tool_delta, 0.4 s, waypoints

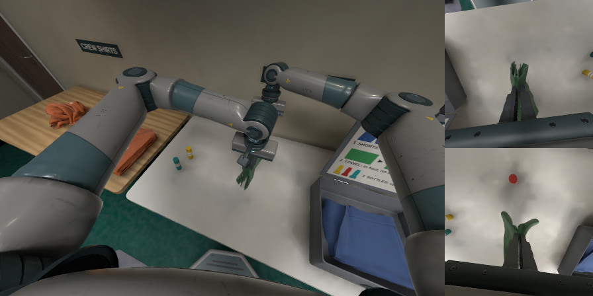R 172 476 491, -7 98 -18, 93 0 -36, 5. L 105 476 328, 7 98 19, -93 0 36, 7. Base. Head 7 49. Camera 720, 0 75 66, 100 0 0

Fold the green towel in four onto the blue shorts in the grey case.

R501500499500500500495 L499500499500500500499 B500500500 E500500
